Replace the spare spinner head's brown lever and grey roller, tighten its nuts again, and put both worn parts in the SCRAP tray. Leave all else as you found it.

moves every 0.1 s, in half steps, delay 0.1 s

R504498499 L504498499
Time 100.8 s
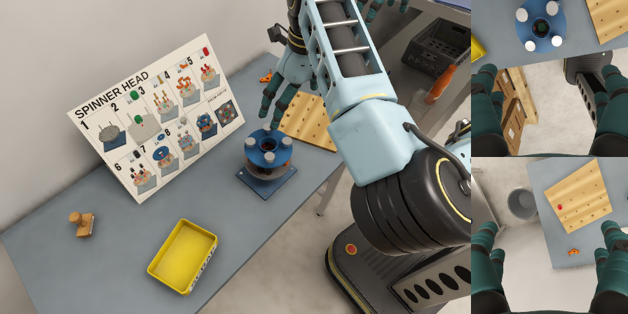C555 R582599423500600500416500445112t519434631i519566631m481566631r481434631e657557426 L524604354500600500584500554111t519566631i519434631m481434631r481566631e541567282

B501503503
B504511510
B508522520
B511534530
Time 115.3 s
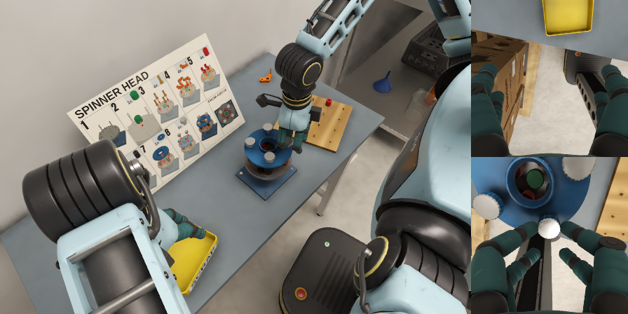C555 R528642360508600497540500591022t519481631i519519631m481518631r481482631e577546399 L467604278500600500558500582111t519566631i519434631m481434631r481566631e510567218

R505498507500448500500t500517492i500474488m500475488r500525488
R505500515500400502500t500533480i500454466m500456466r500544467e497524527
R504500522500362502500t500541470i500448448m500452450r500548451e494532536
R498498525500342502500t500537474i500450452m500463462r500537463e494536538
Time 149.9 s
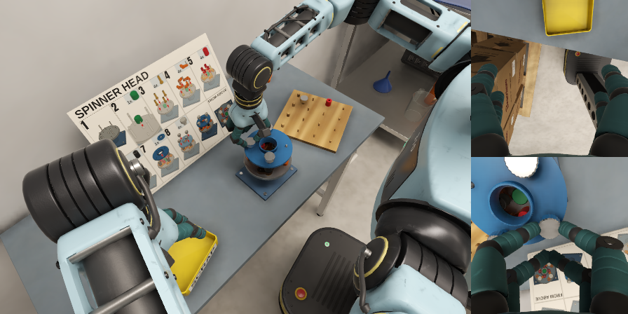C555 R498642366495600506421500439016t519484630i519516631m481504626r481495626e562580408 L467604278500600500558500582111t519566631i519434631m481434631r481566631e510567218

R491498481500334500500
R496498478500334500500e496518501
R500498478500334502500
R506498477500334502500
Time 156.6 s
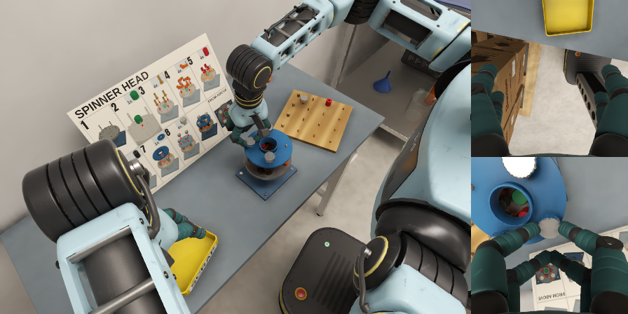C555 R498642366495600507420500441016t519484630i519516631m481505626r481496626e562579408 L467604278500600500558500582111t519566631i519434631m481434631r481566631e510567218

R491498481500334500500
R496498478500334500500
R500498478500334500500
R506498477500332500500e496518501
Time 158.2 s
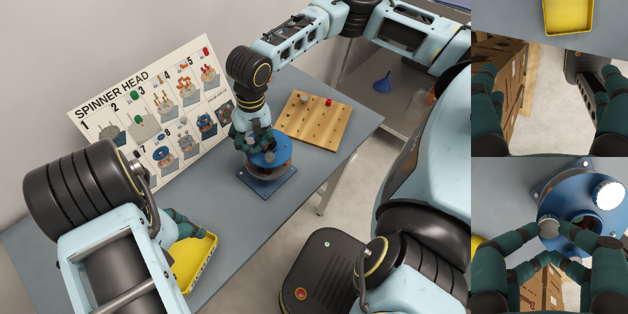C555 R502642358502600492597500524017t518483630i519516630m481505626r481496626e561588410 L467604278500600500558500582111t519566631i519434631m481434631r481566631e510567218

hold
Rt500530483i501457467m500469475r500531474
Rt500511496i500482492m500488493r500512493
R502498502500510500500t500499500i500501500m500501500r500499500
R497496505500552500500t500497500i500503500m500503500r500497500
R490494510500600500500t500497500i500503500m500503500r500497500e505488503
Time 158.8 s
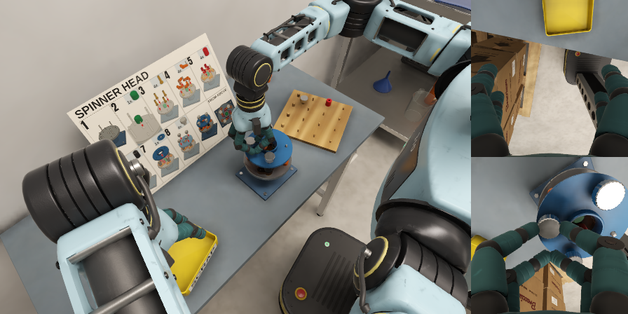C555 R502642358502600492598500518021t518481630i519519631m481508626r481494626e561588410 L467604278500600500558500582111t519566631i519434631m481434631r481566631e510567218

R488494514500638500500e507482505
R489494516500658500500t500499500
R490496514500664500500i500502500m500506502r500492502
R492498514500666500500m500509503r500489503e502484500
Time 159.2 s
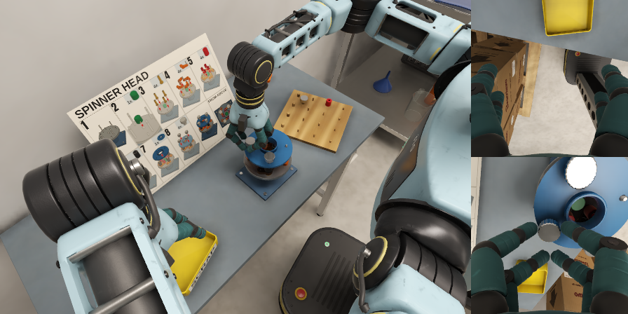C555 R500641360496600493583500444025t518479630i519521631m481510626r481492626e563585411 L467604278500600500558500582111t519566631i519434631m481434631r481566631e510567218

R494498513500666500500t500499501m500510504r500488504e502480498
R498498513500666500500i500501500m500509503r500491503e499478494
R500500514500668500500m500506502r500494502e496478490
R504498513500668500500t500499500e496478489
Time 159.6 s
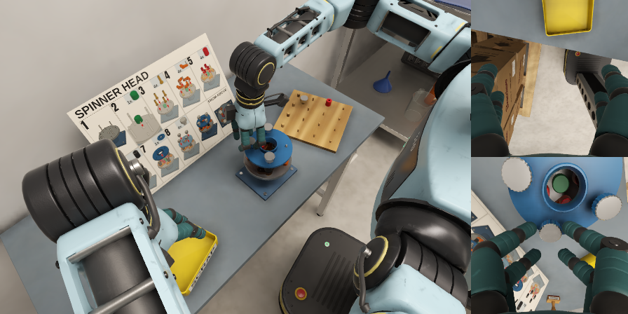C555 R498641362492600499509500400028t518478631i519522631m481520630r481480630e563582410 L467604278500600500558500582111t519566631i519434631m481434631r481566631e510567218

R507498515500668500500m500502501e496480489
R508498513500666500500e494484487
R512498510500666500500e494484487
R514500508500666500500e493484485
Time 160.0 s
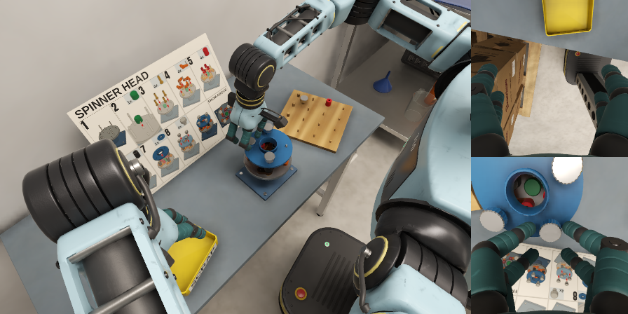C555 R499641364495600506428500431028t518477631i519522631m481522631r481478631e562579408 L467604278500600500558500582111t519566631i519434631m481434631r481566631e510567218

R515498505500668500500e496482487
R517500503502668500500
R516498501500668500500
R516500497500666500500
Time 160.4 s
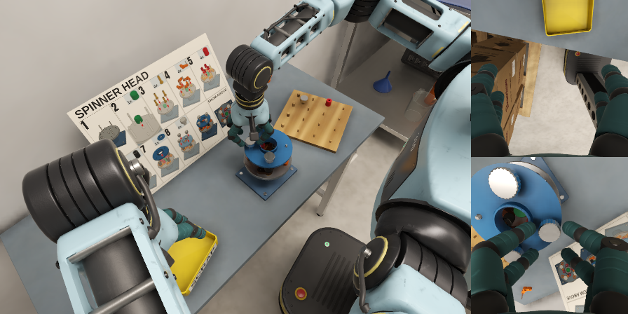C555 R501641365502600508401501513028t518477631i519522631m481522631r481478631e561577406 L467604278500600500558500582111t519566631i519434631m481434631r481566631e510567218

R515498495500666500500e499488492
R515500491500666500500e501482492
R517500491500668500500r500499500
R518502489500668500500
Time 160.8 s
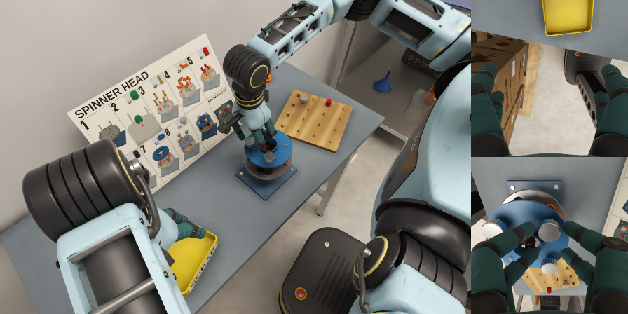C555 R503641364507600504448500585028t518477631i519522631m481522631r481478631e561575406 L467604278500600500558500582111t519566631i519434631m481434631r481566631e510567218

R518502485500668500500e506484501
R513502482500658500500e506482497
R507502484500618500500
hold
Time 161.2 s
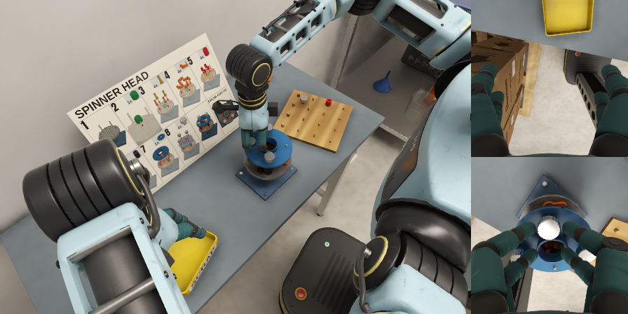C555 R505642361508600498522500598028t518477631i519522631m481522631r481477631e563573406 L467604278500600500558500582111t519566631i519434631m481434631r481566631e510567218

hold
hold
R504498501500502500500
hold
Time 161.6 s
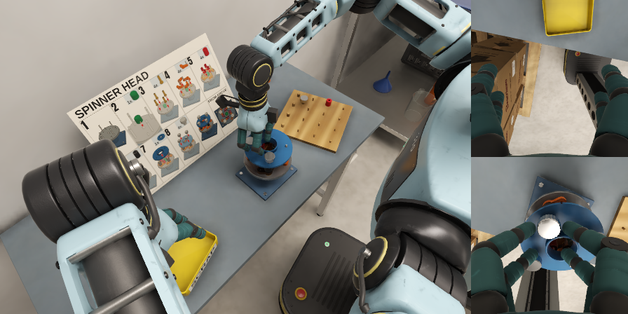C555 R505642360507600496541500591028t518477631i519522631m481522631r481477631e563572406 L467604278500600500558500582111t519566631i519434631m481434631r481566631e510567218

hold
Rt500504500i500496500m500495500r500504500
R502500500500498500500
R502500500500496500500t500504500i500496500m500495500
R502500502500488500500t500499500i500496500m500496500r500504500
R506500509500448500500i500501500r500504500
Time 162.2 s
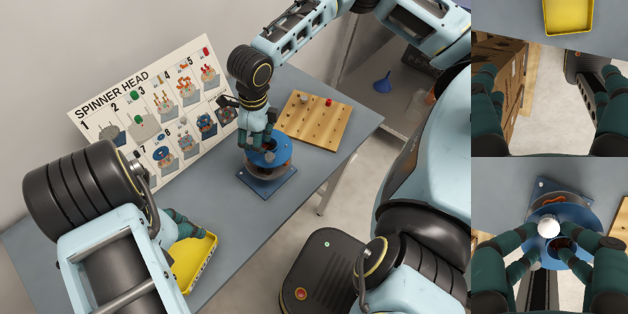C555 R505642360508600497540500592022t518481631i519519631m481518631r481481631e563572406 L467604278500600500558500582111t519566631i519434631m481434631r481566631e510567218

R505500517500400500500t500508497i500487495m500487495r500512496e496512503
R504498522500362500500t500527487i500463477m500464476r500535478e497516505
R500498522500342500500t501540474i500449454m500452453r500548455e497516505
R496498523500336500500t501541469i500449446m500459452r500542454e497516505
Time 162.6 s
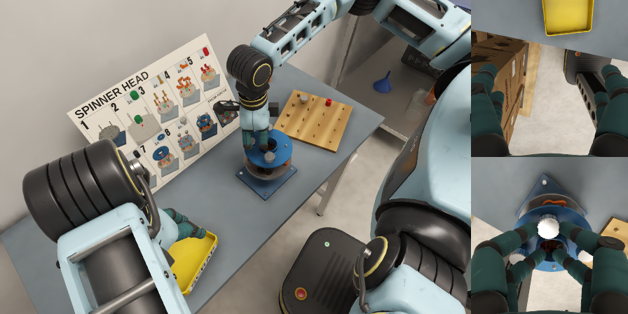C555 R506642362508600500501500600018t518482630i519516630m481506627r481493627e563573406 L467604278500600500558500582111t519566631i519434631m481434631r481566631e510567218

R490498522500334500500t500540470i500449446m500460455r500540456e497516505
R485498519500334502500t499540471m500461456e497516505
R482498513500334502500r500540456e497516505
R479498510500334500500e499516504
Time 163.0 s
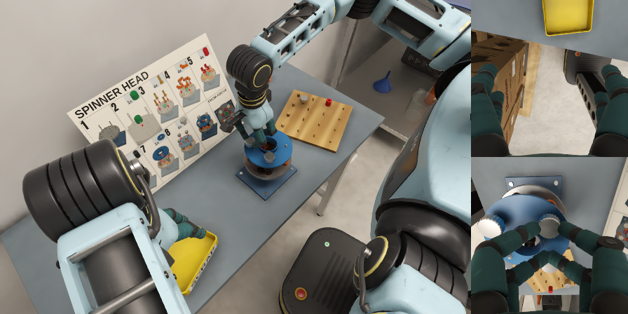C555 R504642366506600506424500565016t519483629i519516630m481503625r481494626e562576407 L467604278500600500558500582111t519566631i519434631m481434631r481566631e510567218

R478498504500334500500e496518503
R479498497500334500500e496518503
R481498493500332500500e496518503
R482498489500332500500e496518503
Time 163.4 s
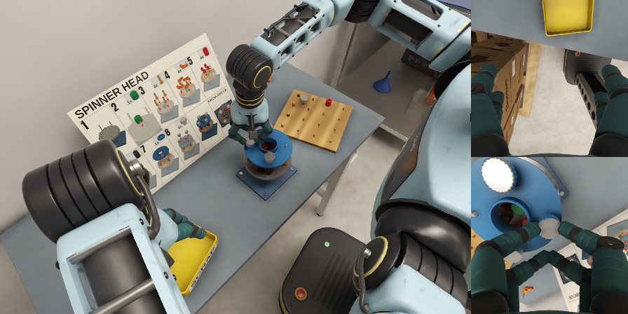C555 R500642366498600508404500471016t518483629i519516630m481503625r481495626e562579408 L467604278500600500558500582111t519566631i519434631m481434631r481566631e510567218

R485498484500332500500e496516501
R491498481500334500500
R496496478500334502500
R500496478500334502500
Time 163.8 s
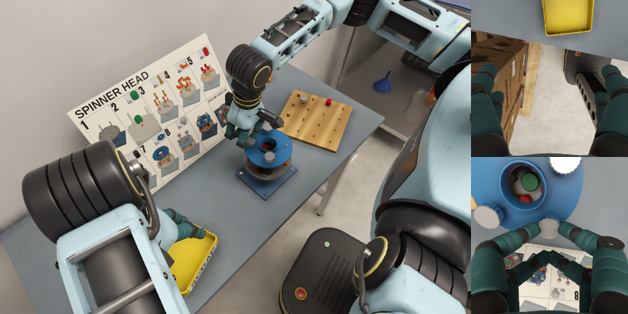C555 R497642364493600503463500407016t518484629i519516630m481503625r481495626e562582409 L467604278500600500558500582111t519566631i519434631m481434631r481566631e510567218

R506496477500332502500e496518501
R510498478500332500500e496516499
R517498481500332500500e496514499
R522498484500332500500e496516499
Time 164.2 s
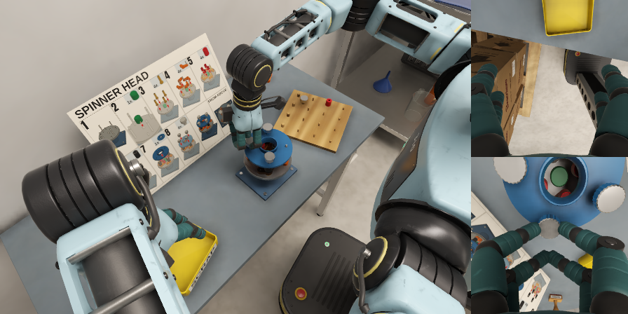C555 R497642360493600495549499413016t518484629i519516630m481503625r481495626e562585409 L467604278500600500558500582111t519566631i519434631m481434631r481566631e510567218

R524496488500334502500e496516499
R527496493500334502500e498514500
R526496498500342502500e498516500
R520498501500382502500e495510497
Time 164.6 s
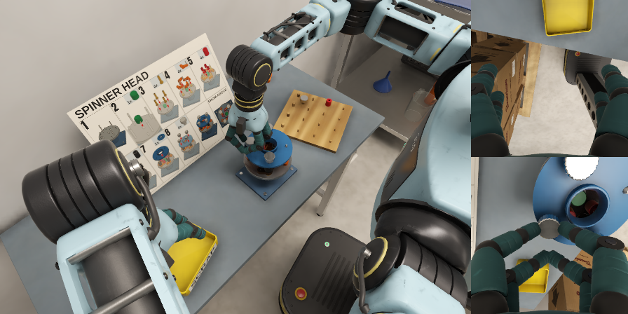C555 R500642358499600491599500483016t518483629i519516630m481503625r481495626e562587410 L467604278500600500558500582111t519566631i519434631m481434631r481566631e510567218

R513498502500430500500
hold
hold
hold
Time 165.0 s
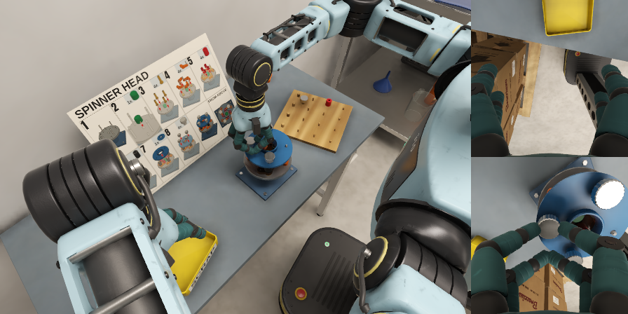C555 R502642358503600492597499524016t518484629i519516630m481503625r481495626e561588410 L467604278500600500558500582111t519566631i519434631m481434631r481566631e510567218

hold
R502498502500502502500t500532481i500454462m500466469r500534469
R502496502500510502500t500512495i500481491m500486492r500514492
R497496505500552502500t500499500i500501500m500501500r500499500
R490494510500600500500t500497500i500503500m500503500r500497500
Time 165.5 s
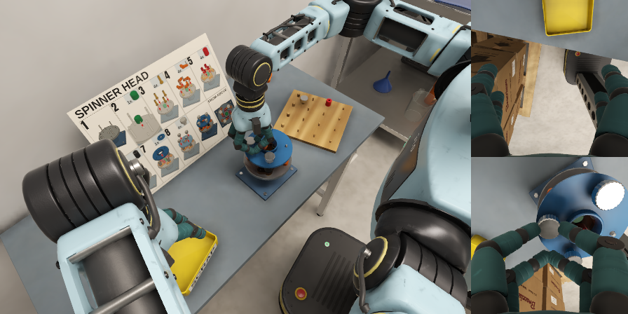C555 R502642358502600492598500521018t518483629i519517630m481504626r481494626e562588410 L467604278500600500558500582111t519566631i519434631m481434631r481566631e510567218

R488494514500638500500e507486507
R489494516500658500500e507480505
R492496514500664500500e507474503
R494496513500666500500t500500501i500502501m500510503r500492503
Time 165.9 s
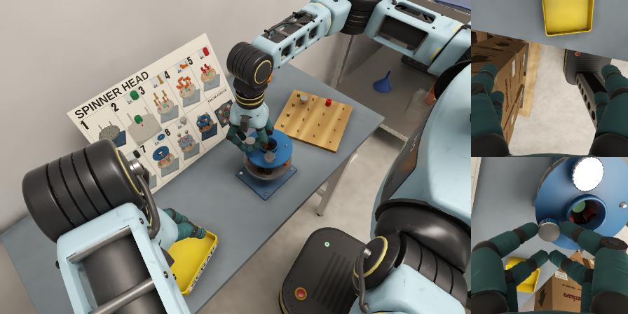C555 R500641360496600493589500454023t518480629i519519630m481507626r481491626e563585411 L467604278500600500558500582111t519566631i519434631m481434631r481566631e510567218

R494498513500666500500t501499501m500512504r500490504
R496498513500666500500t501498501i500503501m500513504r500489504
R498500514500666500500t501498501m500509503r500492503e496480490
R504498513500668500500t500498501m500506502e496476489
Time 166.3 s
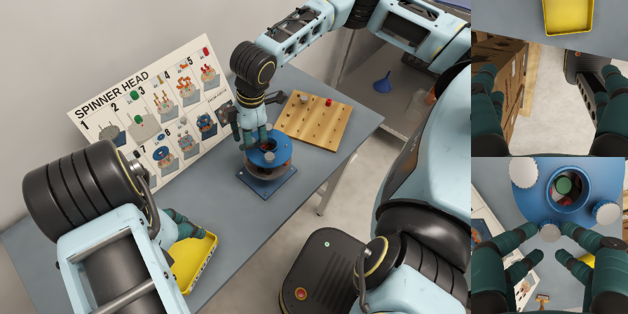C555 R499641362492600498520500402026t519479630i519521631m481518629r481482630e563583410 L467604278500600500558500582111t519566631i519434631m481434631r481566631e510567218

R506498513500668500500r500497501e496476487
R510498512500668500500e496478487
R512498512500668500500e496480487
R514498510500666500500r500499500
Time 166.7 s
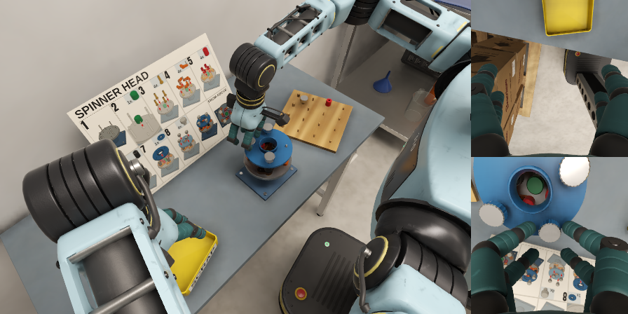C555 R499641364494600505436500423028t519477631i519522631m481522631r481479631e562579408 L467604278500600500558500582111t519566631i519434631m481434631r481566631e510567218

R516500507500666500500
R517500503500666500500e494488487
R516500499500668500500e494488487
R516498497502668500500e496484487
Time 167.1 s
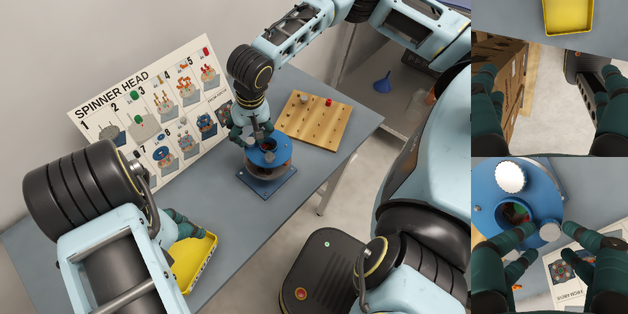C555 R501641365500600508400500491028t519477631i519522631m481522631r481478631e562577407 L467604278500600500558500582111t519566631i519434631m481434631r481566631e510567218

R515498493502668500500e498486490
R515498491500666500500e499486492
R517500491500666500500e504486497
R518502489500666500500e506486501
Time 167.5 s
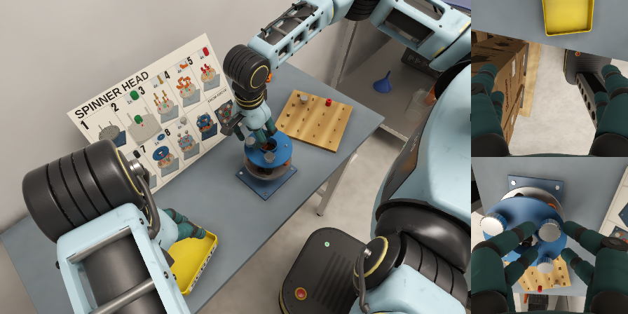C555 R503641364507600505439500579028t519477631i519522631m481522631r481478631e561574405 L467604278500600500558500582111t519566631i519434631m481434631r481566631e510567218

R518504485500668500500e506484501
R513502482500660500500e506482499
R507502484500618500500
hold
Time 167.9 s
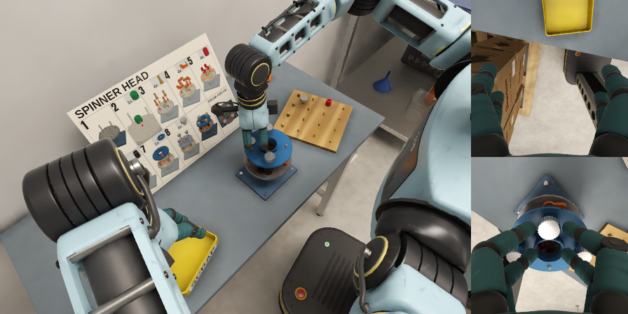C555 R505642361508600498522500598028t519477631i519522631m481522631r481478631e563572406 L467604278500600500558500582111t519566631i519434631m481434631r481566631e510567218

R504498497500528500500
hold
hold
R502500500
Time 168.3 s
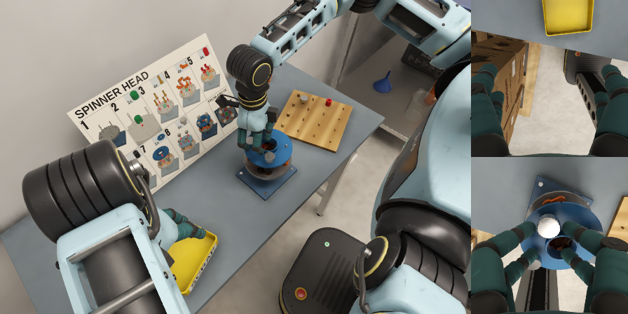C555 R505641361508600497541500591028t519477631i519522631m481522631r481478631e563571406 L467604278500600500558500582111t519566631i519434631m481434631r481566631e510567218

R502500500t500505500i500495500m500495500r500505500
hold
R502500500500498500500t500505500r500505500
Rt500501500i500499500m500499500r500501500
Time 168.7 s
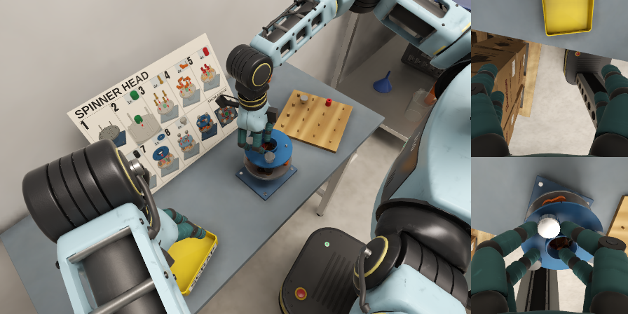C555 R505642360508600497541500591022t519481631i519519631m481518631r481482631e563571405 L467604278500600500558500582111t519566631i519434631m481434631r481566631e510567218

R502500502500488500500t500518493i500474488m500475488r500525488
R506500509500448502500t500533480i500454465m500455466r500545466
R505500515500400502500t500541469i500447446m500451448r500549448
R504500522500362502500t500537473i500450452m500463462r500537462e499518508
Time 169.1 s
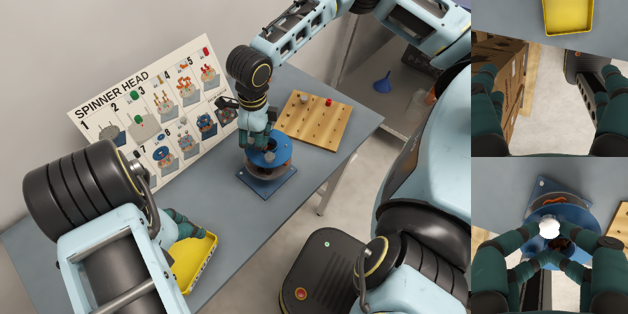C555 R506642361508600498521500598017t519484630i519517630m481504626r481495626e563572406 L467604278500600500558500582111t519566631i519434631m481434631r481566631e510567218

R498498525500342500500t500537475i500450454m500463465r500537465e497518505
R494498525500336500500t500536476i500450455m500464466e497516505
R490498522500334500500i500449454m500463465e497516505
R485498519500334500500i500450454e497518505
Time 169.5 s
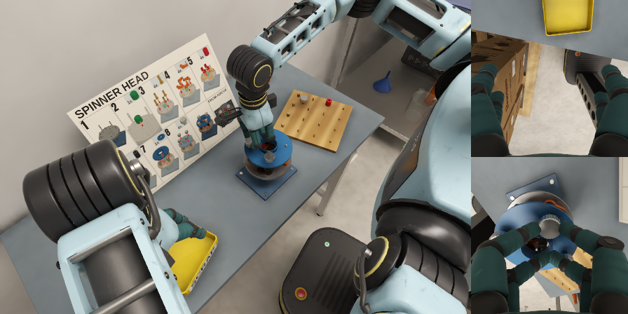C555 R505642365506600505440500580017t519484630i519517630m481504626r481495626e562575407 L467604278500600500558500582111t519566631i519434631m481434631r481566631e510567218

R480498516500334500500e496516503
R479498510500334500500i500450456m500464467r500536467e496516503
R476498504500334500500t500535477i500451457e496518503
R477498498500334500500e496518503
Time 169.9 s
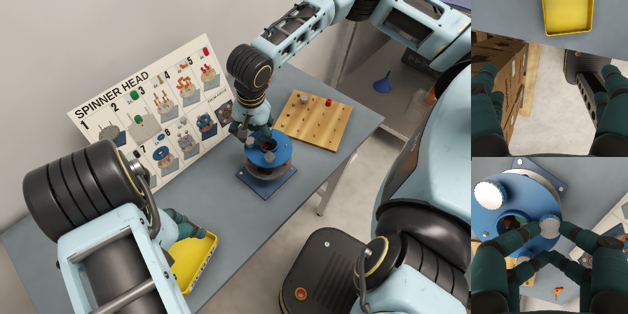C555 R501642367500600508400500504017t519484630i519517630m481504626r481495626e562577408 L467604278500600500558500582111t519566631i519434631m481434631r481566631e510567218

R479498494500334500500t500534478i500451458m500465468r500535468e496514501
R482498487500334500500e498514502
R485498482500332500500e496516501
R488498480500332500500e496522503
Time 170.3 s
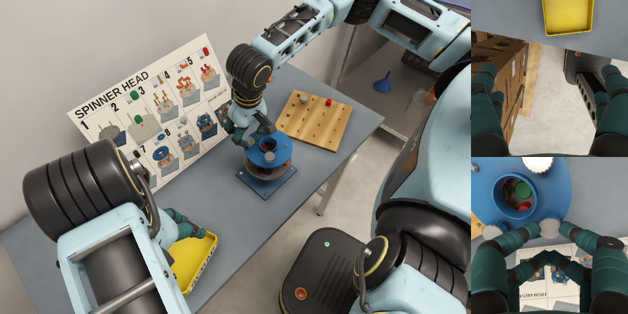C555 R498642365494600505434500425017t519484630i519517630m481504626r481495626e562580408 L467604278500600500558500582111t519566631i519434631m481434631r481566631e510567218

R494498477500332500500e496522503
R500498476500334502500e496522503
R506498475500334502500e498518502
R512498476500334502500e498518502
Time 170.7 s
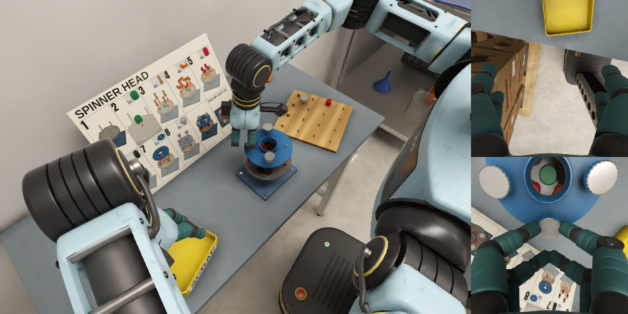C555 R496642361492600498518500402017t519484630i519517630m481504626r481495626e562583409 L467604278500600500558500582111t519566631i519434631m481434631r481566631e510567218

R517498479500334500500e496516499
R521498482500332500500
R524498488500332500500
R527498491500332502500e496518499
